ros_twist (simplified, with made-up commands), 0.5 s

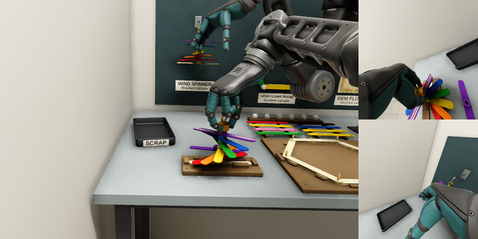R 465 -158 268, 29 26 -92, 67 -74 0, 96, tips 15 -12 123, 21 106 124, 4 106 125, -13 107 122. L 451 73 110, 0 -1 -100, -92 -40 0, 20, tips 15 -30 124, 24 -65 125, 6 -65 125, -11 -43 56. Camera 571 639 300, -3 -95 -31, -100 2 3

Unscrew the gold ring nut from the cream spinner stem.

right_twist: {linear: {x: 0.000, y: 0.000, z: 0.000}, angular: {x: 0.00, y: 0.00, z: 0.00}}
right_gripper: {position: 0.096}
right_thumb: {thumb_x: 0.000, thumb_y: 0.000, thumb_z: 0.000}
right_index: {index_x: 0.000, index_y: 0.000, index_z: 0.000}
right_middle: {middle_x: 0.000, middle_y: 0.000, middle_z: 0.000}
right_ring: {ring_x: 0.000, ring_y: 0.000, ring_z: 0.000}
left_twist: {linear: {x: -0.001, y: 0.000, z: -0.001}, angular: {x: 0.00, y: 0.01, z: 0.01}}
left_gripper: {position: 0.036}
left_thumb: {thumb_x: -0.001, thumb_y: 0.016, thumb_z: 0.001}
left_index: {index_x: 0.000, index_y: -0.015, index_z: 0.000}
left_middle: {middle_x: 0.000, middle_y: -0.013, middle_z: 0.001}
left_ring: {ring_x: 0.000, ring_y: 0.005, ring_z: 0.016}
